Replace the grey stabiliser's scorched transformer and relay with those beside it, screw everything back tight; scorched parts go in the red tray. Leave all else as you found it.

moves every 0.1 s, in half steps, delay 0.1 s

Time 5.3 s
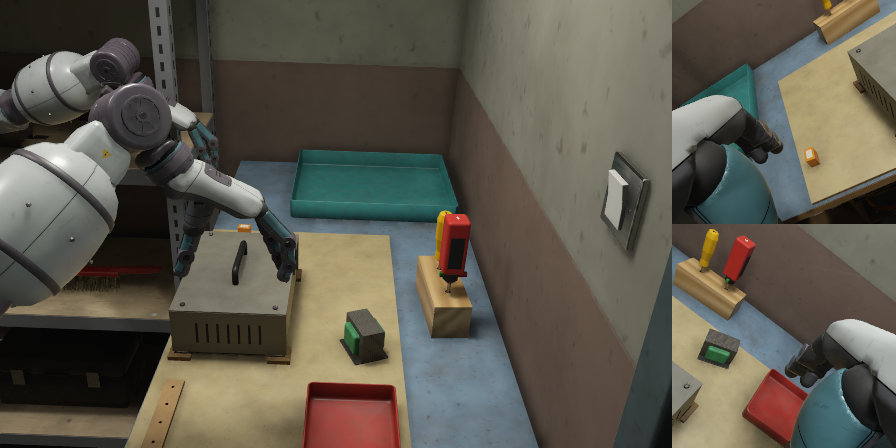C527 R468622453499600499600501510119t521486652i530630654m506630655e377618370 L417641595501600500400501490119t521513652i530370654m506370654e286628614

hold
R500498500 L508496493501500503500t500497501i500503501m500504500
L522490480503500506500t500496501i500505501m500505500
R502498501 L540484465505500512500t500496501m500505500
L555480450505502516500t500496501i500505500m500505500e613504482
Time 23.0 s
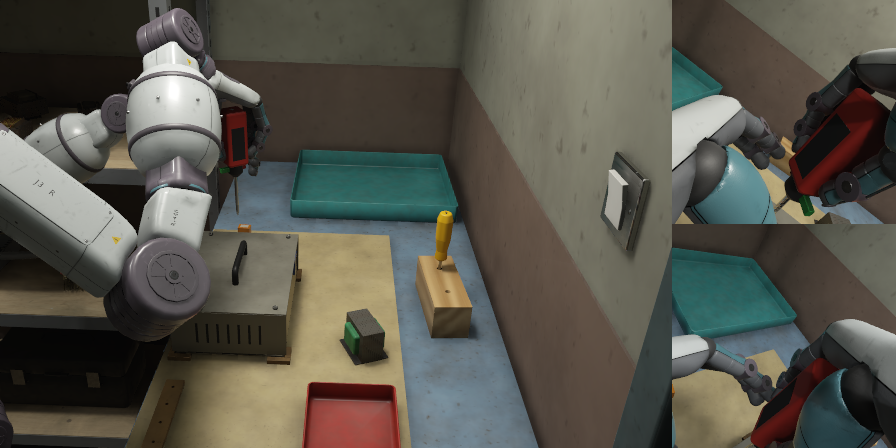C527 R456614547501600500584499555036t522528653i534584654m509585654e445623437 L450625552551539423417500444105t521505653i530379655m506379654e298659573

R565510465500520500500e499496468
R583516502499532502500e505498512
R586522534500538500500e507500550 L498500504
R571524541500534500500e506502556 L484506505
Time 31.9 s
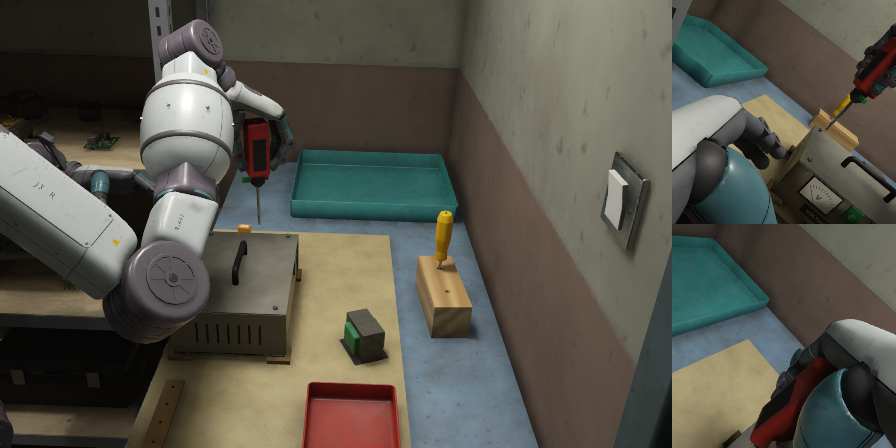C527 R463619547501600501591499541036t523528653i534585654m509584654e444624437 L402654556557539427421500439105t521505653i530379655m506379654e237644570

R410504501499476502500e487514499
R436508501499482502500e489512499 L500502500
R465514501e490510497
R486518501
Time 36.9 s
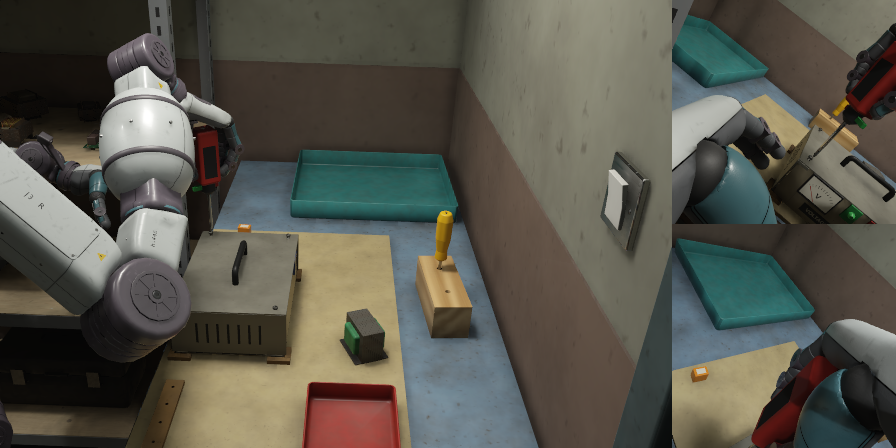C527 R442624547500600501582499557035t522528653i534584654m509584653e438630435 L402654556557539427421500439105t521505653i530379655m506379654e237644570

R502534501499500502500
hold
hold
R501522498
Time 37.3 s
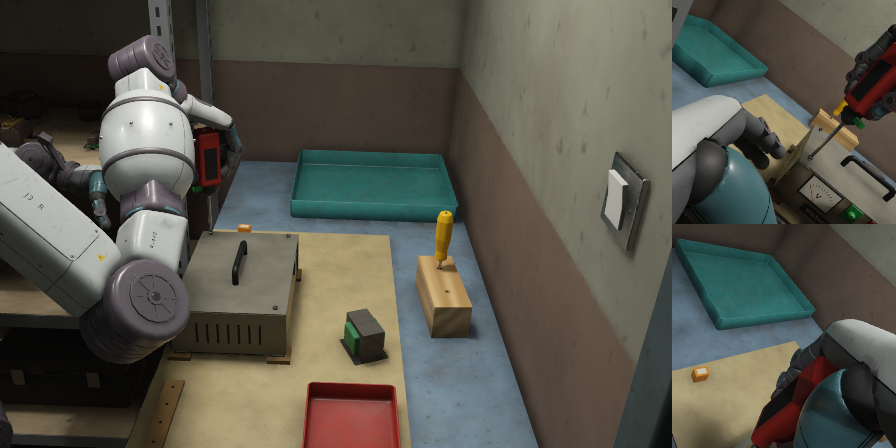C527 R442625548500600501582499557036t522528653i534584654m509584654e438630435 L402654556557539427421500439105t521505653i530379655m506379654e237644570

R501518498
R502514501
R500510500
hold
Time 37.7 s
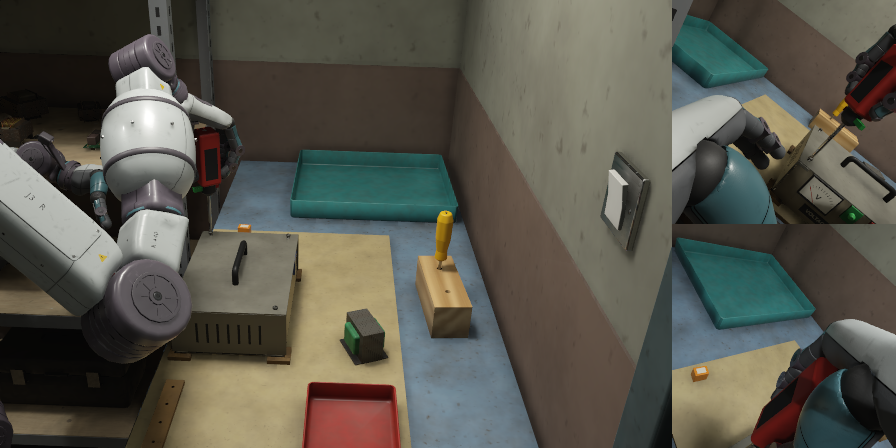C527 R442625547500600501582500557036t522528653i534584654m509584654e438630435 L402654556557539427421500439105t521505653i530379655m506379654e237644570

hold
hold
hold
hold
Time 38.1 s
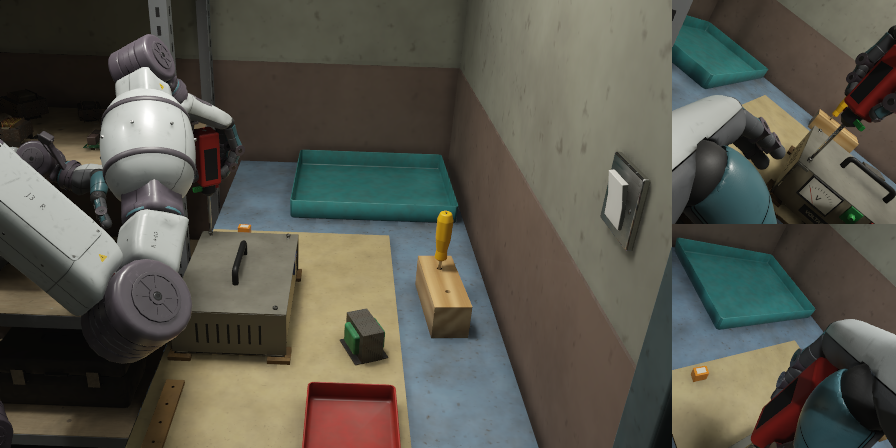C527 R442625547500600501582500557036t522528653i534584654m509584654e438630435 L402653556557539427421500439105t521505653i530379655m506379654e237644570

hold
L500504500
L500506500
hold
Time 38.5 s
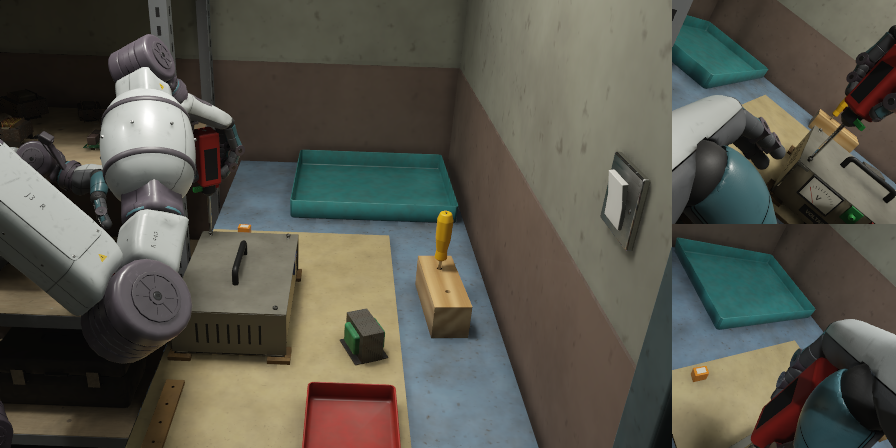C527 R442625547500600501582500557036t522528653i534584654m509584654e438630435 L402654556557539427421500439105t521505653i530379655m506379654e237644570

hold
hold
hold
hold
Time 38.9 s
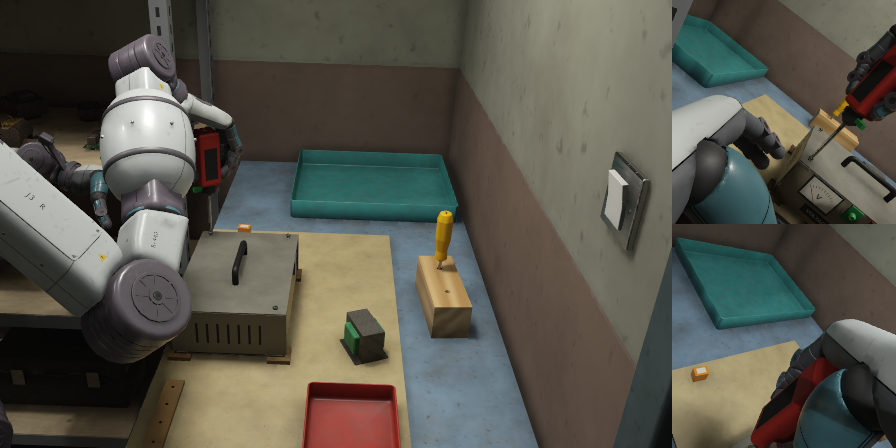C527 R442625547500600501582500557036t522528653i534584654m509584654e438630435 L402654556557539427421500439105t521505653i530379655m506379654e237644570

hold
hold
hold
hold
